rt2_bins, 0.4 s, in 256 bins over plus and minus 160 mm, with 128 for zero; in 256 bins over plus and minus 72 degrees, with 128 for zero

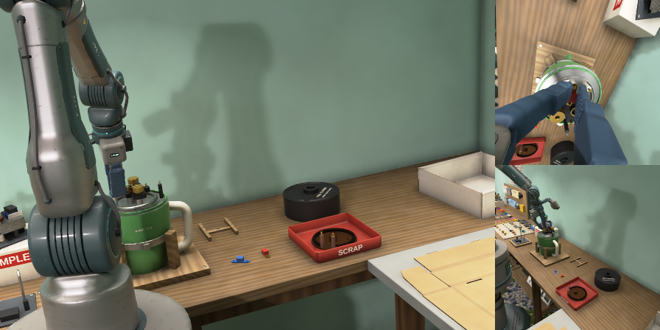R 417 81 213, 24 12 -96, 85 45 27, 11. Camera -866 -457 681, 93 17 -31, 15 -98 -10

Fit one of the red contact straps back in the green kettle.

0 129 128 128 128 128 128 183
